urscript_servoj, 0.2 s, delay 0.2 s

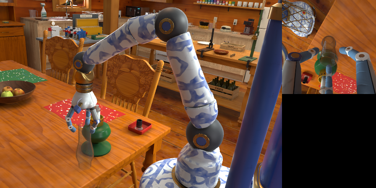R joints -3 20 2 105 -1 55 12, 493 35 182, 0 0 -100, 99 -11 0, 62, tips 0 -38 147, 35 20 147, -34 19 147. Torso joints 498. Base. Camera -32 684 654, 39 -84 -37, -89 -45 8
servoj([-0.0524, 0.3430, 0.0343, 1.8364, -0.0154, 0.9608, 0.2032])
rq_move(144)
set_thumb([0.000, -0.038, 0.147])
set_index([0.035, 0.020, 0.147])
set_middle([-0.034, 0.019, 0.147])
set_torso([0.498])
set_base([0.000, 0.000, 0.0000])

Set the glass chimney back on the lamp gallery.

servoj([-0.0527, 0.3677, 0.0332, 1.8622, -0.0165, 0.9079, 0.2041])
rq_move(192)
set_thumb([0.000, -0.029, 0.146])
set_index([0.022, 0.013, 0.145])
set_middle([-0.022, 0.012, 0.146])
set_base([0.000, 0.000, -0.0002])
